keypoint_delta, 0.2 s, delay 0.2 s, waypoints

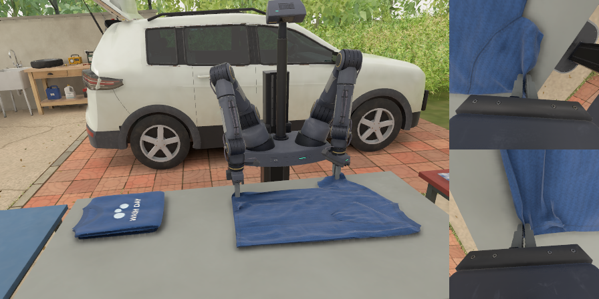R 20 711 1228, 0 100 1, 9 1 -100, 4. L 495 719 1365, 0 100 0, -44 0 90, 6. Base. Camera 747, -2 38 93, 100 5 0

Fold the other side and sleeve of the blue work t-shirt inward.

R499493499502500494502499503 L501479494498501502504501495 B500500500
